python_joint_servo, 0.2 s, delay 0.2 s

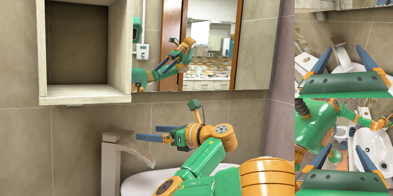R joints 116 45 -69 84 -29 101 -41, 267 -69 1351, -30 67 -67, 93 37 -5, 80. L joints 47 34 -36 103 -28 -103 -116, 495 366 1220, 55 81 -17, 83 -56 3, 80. Torso joints 930. Camera -255 317 1462, 98 8 -18, 9 -100 4
right.servo_j([2.028, 0.783, -1.197, 1.460, -0.499, 1.771, -0.718])
right.gripper.move(0.080)
left.servo_j([0.825, 0.597, -0.634, 1.805, -0.483, -1.802, -2.018])
left.gripper.move(0.080)
torso.move(0.930)

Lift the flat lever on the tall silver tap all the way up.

right.servo_j([2.028, 0.785, -1.195, 1.464, -0.496, 1.769, -0.716])
left.servo_j([0.981, 0.408, -0.689, 1.355, -0.617, -1.835, -1.913])
